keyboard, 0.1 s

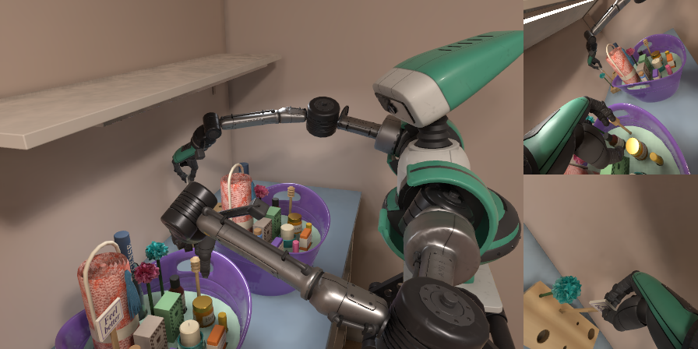R -249 476 1180, 4 94 34, -99 0 12, 1, tips 15 38 124, 24 53 126, 6 55 125, -10 40 63, -21 39 57. L -117 415 619, -3 98 18, 20 18 -96, 43, tips 15 -18 124, 24 -76 125, 6 -76 125, -10 -40 66, -21 -39 60. Base. Camera 684, -1 37 93, 100 2 0

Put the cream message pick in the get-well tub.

R> r6 w1 x1 ring 0 0 -1
